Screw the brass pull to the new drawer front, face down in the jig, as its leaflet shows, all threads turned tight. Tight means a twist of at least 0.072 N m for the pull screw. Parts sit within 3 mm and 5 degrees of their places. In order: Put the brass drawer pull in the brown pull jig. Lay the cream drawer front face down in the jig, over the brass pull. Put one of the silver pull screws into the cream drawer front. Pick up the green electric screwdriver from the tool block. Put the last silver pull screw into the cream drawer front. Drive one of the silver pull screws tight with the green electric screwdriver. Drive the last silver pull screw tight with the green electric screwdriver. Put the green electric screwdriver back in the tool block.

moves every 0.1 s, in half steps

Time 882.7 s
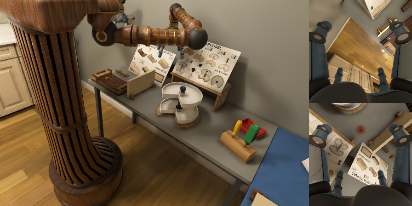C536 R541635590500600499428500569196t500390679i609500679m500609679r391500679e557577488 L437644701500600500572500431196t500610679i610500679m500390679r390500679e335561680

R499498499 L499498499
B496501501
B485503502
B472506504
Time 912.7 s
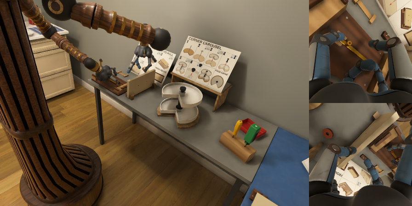C536 R492669586500600501424500565040t500470679i646500657m500529679r354500657e512581484 L431711610545571554545429555000t500545679i574500682m500526613r425499681e314627620

Li501500498r502501498
Li498500498r503501499
hold
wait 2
R499502498 L497490497
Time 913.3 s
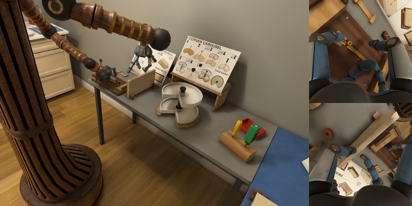C536 R492669586500600500424500565040t500470679i646500657m500529679r354500657e512581484 L431712610545571554545429555000t500545679i572500679m500526613r427500679e314627620

R499504498 L496478495
R497508500 L493464501497500503500
R497514500 L486450509494500505500
R499520498 L477438532483500514500
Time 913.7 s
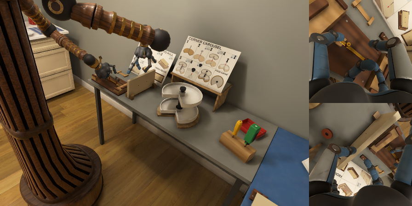C536 R492672586500600500424499565040t500470679i646500657m500529679r354500657e511582485 L429704610544573553547432556000t500545679i572500679m500526613r427500679e312623624

R499522498 L470430557472500523500e469436553
R499524498 L463426573465502530500e451456531
R499528498499498498500 L459426582462502532500e449486504
R497526497 L455430590462502532500e469478513
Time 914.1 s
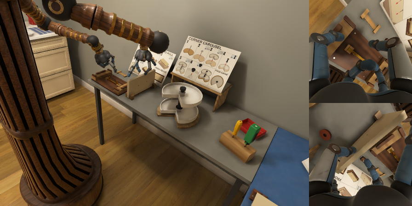C536 R493678586500600500424500565040t500470679i646500657m500529679r354500657e510585485 L421690624527590533559457569000t500545679i572500679m500526613r427500679e302614630

R497524497 L455438596465502530500e493448535
R500522497 L456452606472500523500e497440539
R502516499 L456466613477498517500
R500510497 L455478617483498514500
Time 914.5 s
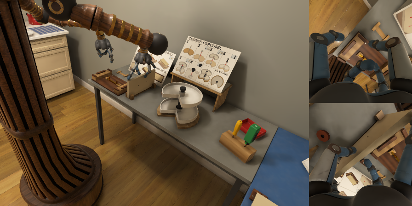C536 R493683586500600500424500565040t500470679i646500657m500529679r354500657e509588486 L411680646510599512564484575000t500545679i572500679m500526613r427500679e299603637

R499506498 L453482615488500510500
L455484611489500509500
R497500497 L458486606489500509500
L469488581494500508500
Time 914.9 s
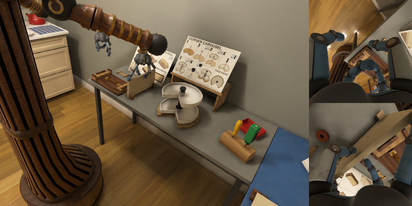C536 R493684586500600500424500565040t500470679i646500657m500529679r354500657e509588486 L401677671503600501565497576000t500545679i572500679m500526613r427500679e299595641

L479492552497500505500
L488494526
L495496507
hold
